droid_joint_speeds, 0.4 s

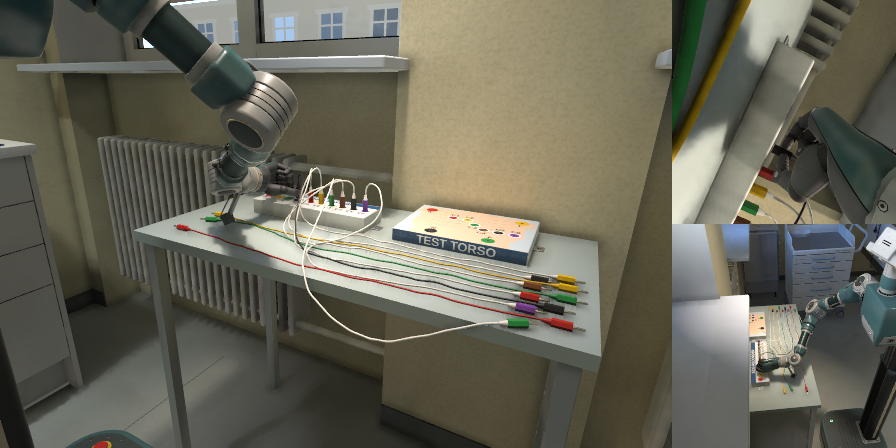R joints 39 33 -87 84 -40 -68 34, 598 -175 63, 63 -73 -27, 76 65 0, 1, tips 18 36 106, 18 57 108, 7 46 63, -11 43 55, -22 42 50. Torso joints 777. Base. Camera -287 -780 338, 82 47 -32, 49 -87 1

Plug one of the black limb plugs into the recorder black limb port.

[0.00, -0.02, -0.07, -0.07, -0.02, 0.00, 0.09, 1.00, 0.000, 0.000, 0.000, 0.000, 0.000, 0.000, 0.000, 0.000, 0.000, 0.000, 0.000, 0.000, 0.000, 0.000, 0.000, -0.001, 0.000, 0.000, 0.000]
